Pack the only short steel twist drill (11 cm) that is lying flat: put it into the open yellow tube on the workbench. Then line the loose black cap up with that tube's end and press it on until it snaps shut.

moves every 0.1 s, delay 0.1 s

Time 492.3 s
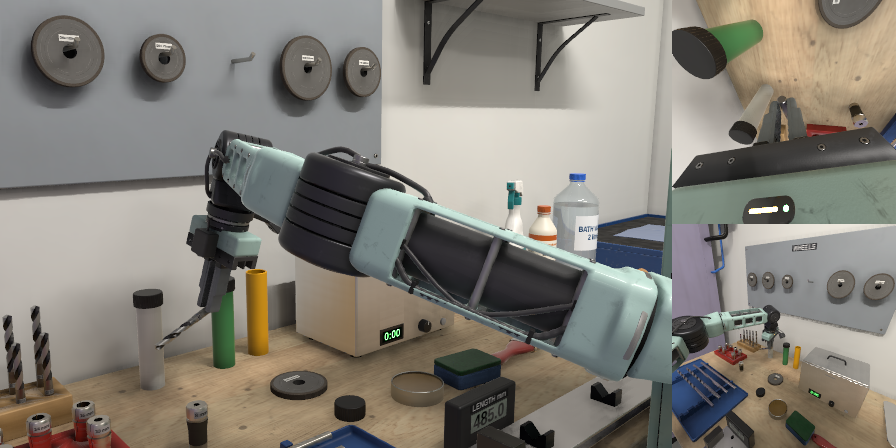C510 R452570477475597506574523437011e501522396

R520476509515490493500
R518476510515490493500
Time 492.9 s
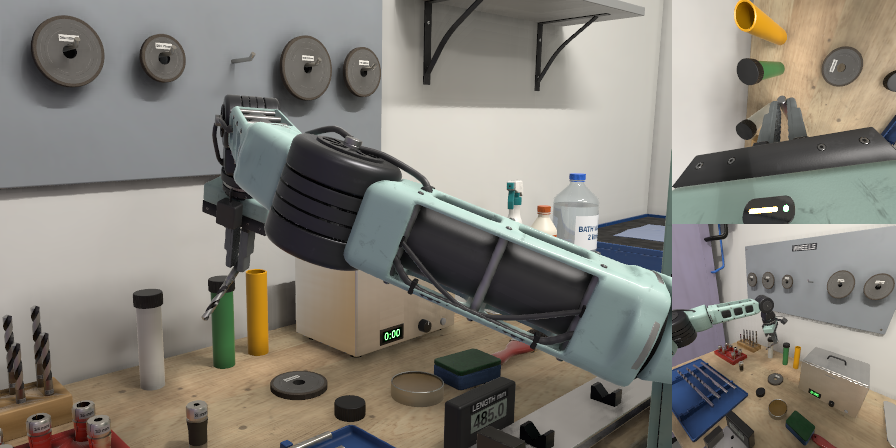C510 R462555484485593533589527464011e499518386

R502474520516490493500
R500475521515490493500
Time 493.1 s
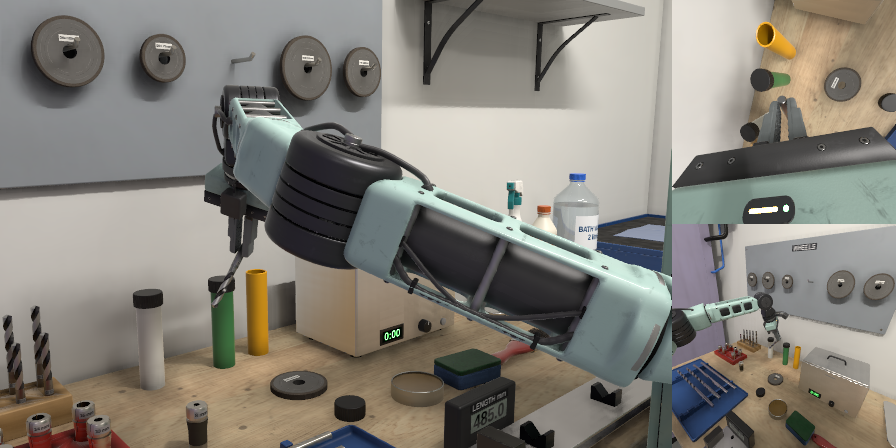C510 R462550488487590542593526473011e499517386

R500475521515490494500
R500473522515490494500
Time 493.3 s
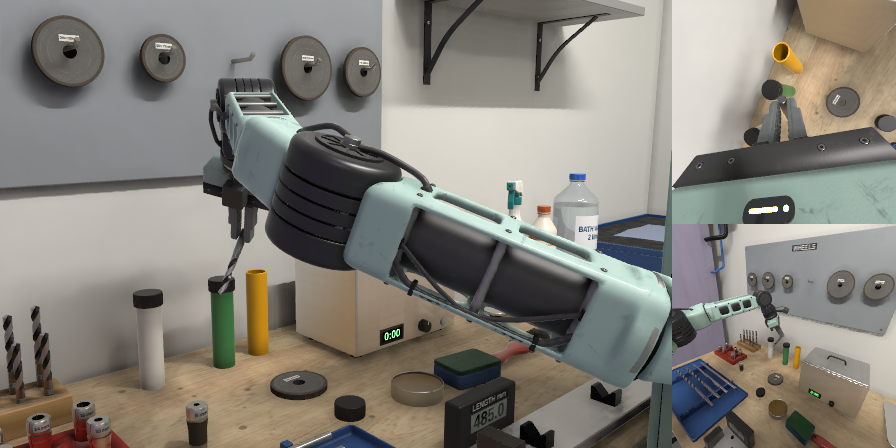C510 R462545493488586551596523483011e499518386

R500474521516490494500
R500475521516490493500
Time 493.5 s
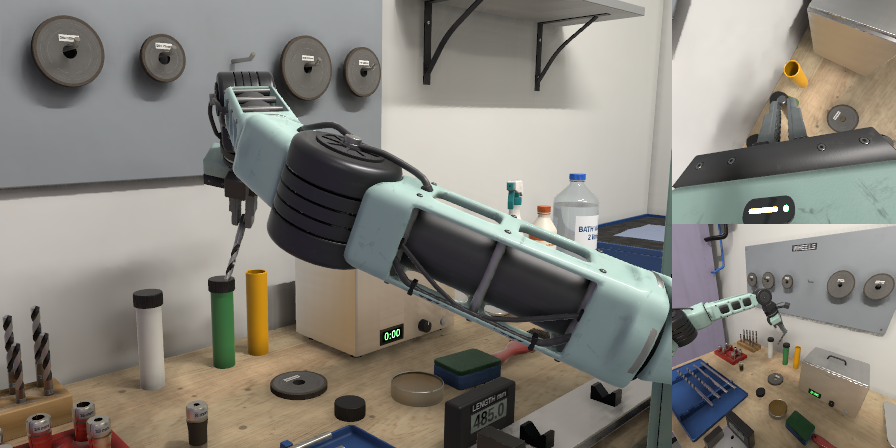C510 R462539497488580558598520492011e499517387

R500478521515490494500
R501482524515490494500
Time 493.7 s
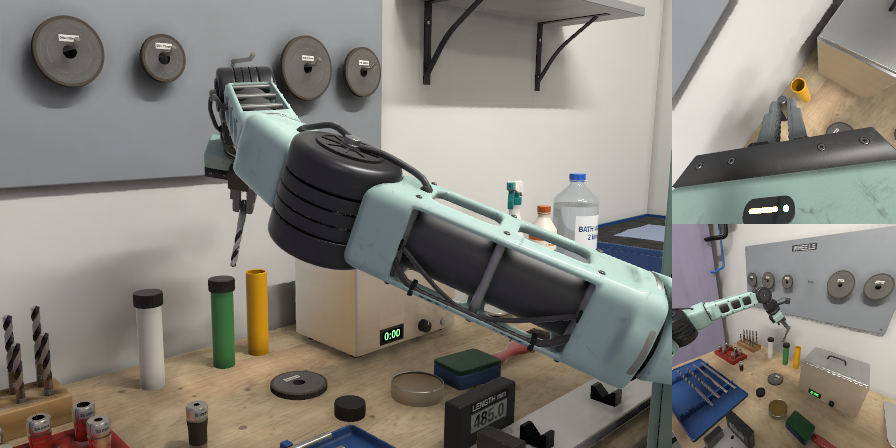C510 R462535502487574566599516502011e499518387

R504489525515490494500
R506502525514491494500
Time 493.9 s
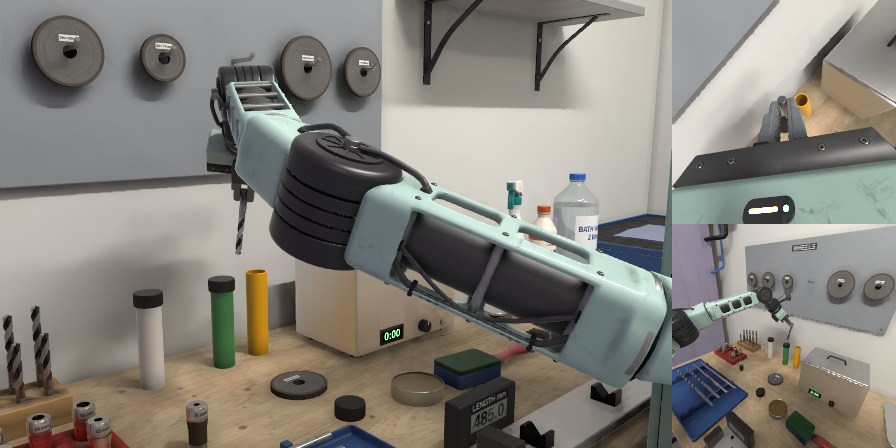C510 R461531507485567573599510510011e499518388

R508513523511493495500
R508517517507496497500
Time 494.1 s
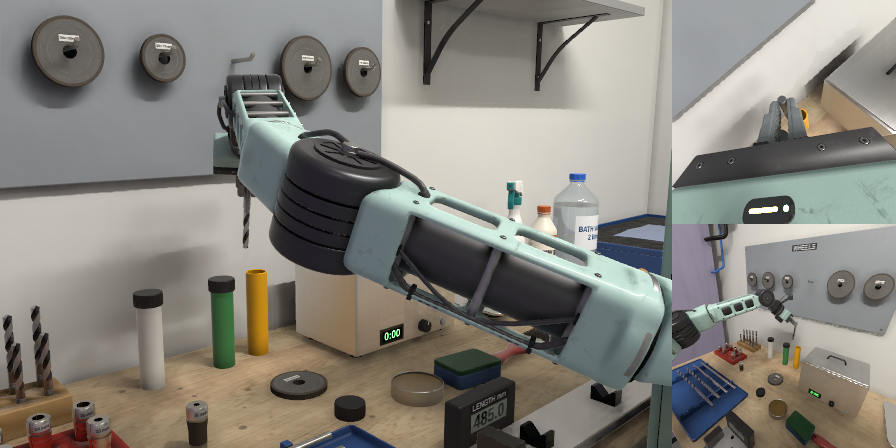C510 R462531512483560578598504518011e499520389

R507514510504498499500
R504507503
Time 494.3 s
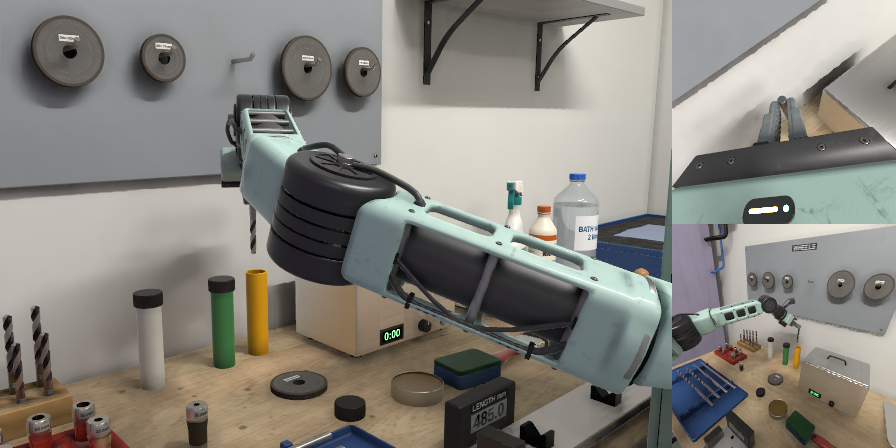C510 R464534516482557580598501521011e498522389

hold
hold
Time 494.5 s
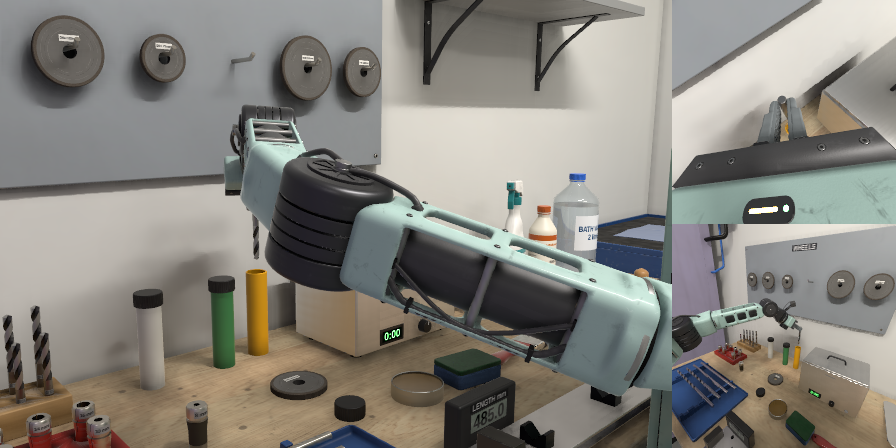C510 R464537517482555581598500522011e498523389

hold
R501507500
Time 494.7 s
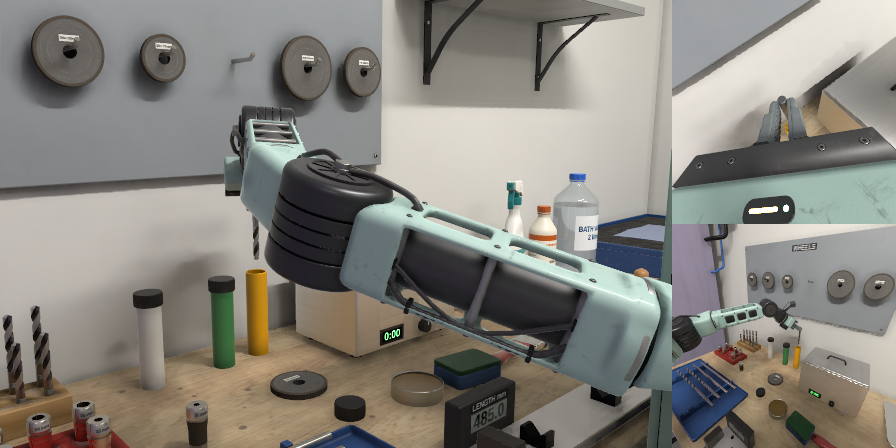C510 R464537517482555581598500522011e498523389

R501515500
R501524499
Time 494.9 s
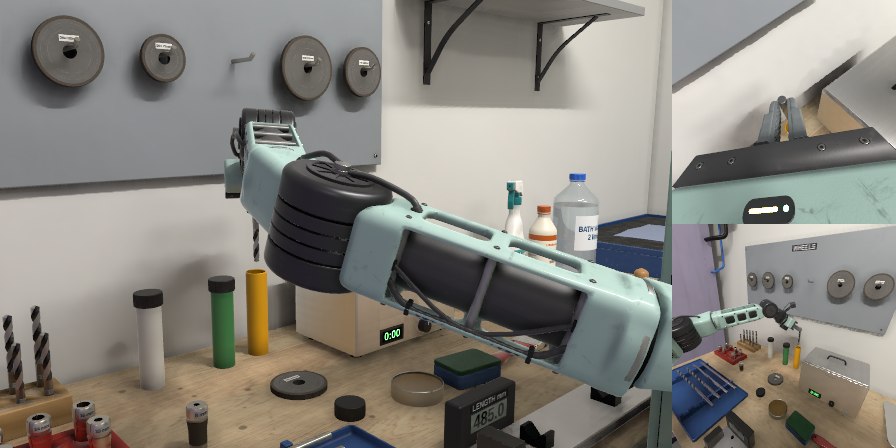C510 R464539517482555581598500522011e498524389

R501527499
R502530499e494519497
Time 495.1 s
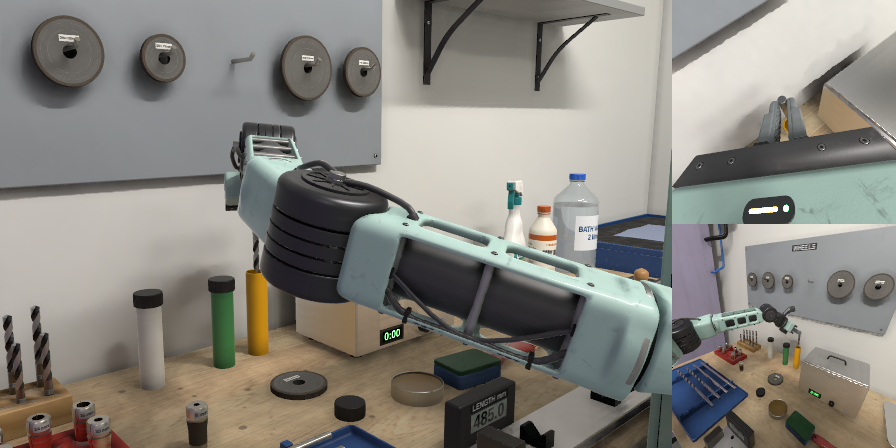C510 R464543517482555581598500522011e497526388

R502530500e495518497
R502530499
